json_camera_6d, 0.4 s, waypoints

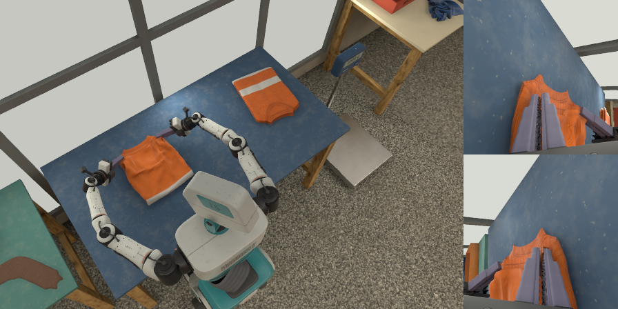R -395 -99 1936, -87 32 37, 47 34 81, 5. L -577 22 1862, 29 -46 84, 24 -81 -53, 4. Base. Camera 1684, 3 -49 -87
{"right": {"position": [-0.395, -0.099, 1.936], "rotation": [-0.132, -0.884, 0.448, 0.470, 0.342, 0.814], "gripper": 0.005}, "left": {"position": [-0.577, 0.022, 1.862], "rotation": [-0.926, -0.357, 0.121, 0.243, -0.812, -0.531], "gripper": 0.004}, "base": [0.000, 0.000, 0.000]}

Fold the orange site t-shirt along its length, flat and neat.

{"right": {"position": [-0.395, -0.100, 1.933], "rotation": [-0.131, -0.883, 0.450, 0.471, 0.344, 0.813], "gripper": 0.026}, "left": {"position": [-0.577, 0.020, 1.858], "rotation": [-0.927, -0.354, 0.122, 0.240, -0.813, -0.530], "gripper": 0.026}, "base": [0.000, 0.000, 0.000]}
